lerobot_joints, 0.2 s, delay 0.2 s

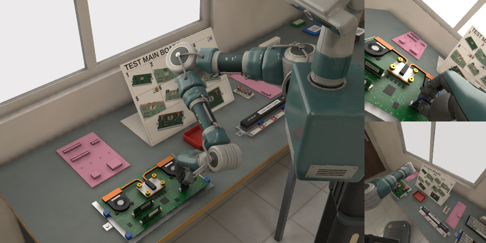R joints 78 27 -122 132 39 -114 159, 361 -108 862, 12 -10 -99, 70 -70 16, 2, tips 15 39 124, 24 56 125, 6 56 125, -10 43 56, -22 42 51. Torso joints 728. Base. Camera 325 780 1802, 4 -78 -63, -100 -5 0
{"j1.pos": 78.0, "j2.pos": 26.6, "j3.pos": -122.5, "j4.pos": 132.1, "j5.pos": 38.5, "j6.pos": -114.4, "j7.pos": 159.2, "grip.pos": 2, "thumb_x.pos": 14.7, "thumb_y.pos": 39.3, "thumb_z.pos": 123.6, "index_x.pos": 23.7, "index_y.pos": 55.7, "index_z.pos": 125.4, "middle_x.pos": 5.8, "middle_y.pos": 56.0, "middle_z.pos": 125.4, "ring_x.pos": -10.4, "ring_y.pos": 42.8, "ring_z.pos": 55.7, "little_x.pos": -21.6, "little_y.pos": 41.6, "little_z.pos": 51.0, "t1.pos": 728.0, "forward.pos": 0.0, "left.pos": 0.0, "turn_left.pos": 0.0}

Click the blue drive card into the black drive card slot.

{"j1.pos": 78.0, "j2.pos": 26.6, "j3.pos": -122.5, "j4.pos": 132.1, "j5.pos": 38.6, "j6.pos": -114.4, "j7.pos": 159.2, "grip.pos": 13, "thumb_x.pos": 14.7, "thumb_y.pos": 33.1, "thumb_z.pos": 124.4, "index_x.pos": 23.7, "index_y.pos": 60.7, "index_z.pos": 125.4, "middle_x.pos": 5.8, "middle_y.pos": 60.0, "middle_z.pos": 125.5, "ring_x.pos": -10.3, "ring_y.pos": 40.4, "ring_z.pos": 63.5, "little_x.pos": -20.7, "little_y.pos": 38.6, "little_z.pos": 55.4, "t1.pos": 727.9, "forward.pos": -0.1, "left.pos": -0.1, "turn_left.pos": 0.0}
